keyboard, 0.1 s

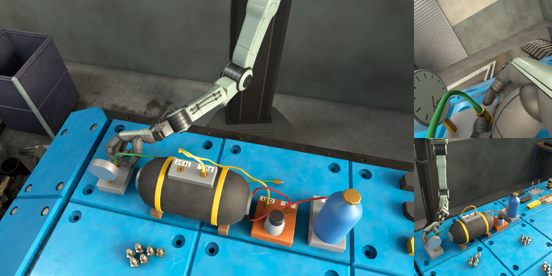R -338 937 600, -46 44 -77, -87 -4 50, 12, tips 22 34 129, 23 79 131, 8 52 89, -14 48 80. Base. Camera 1790, -2 80 60, 100 3 0

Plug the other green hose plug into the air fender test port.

> d5 r6 w9
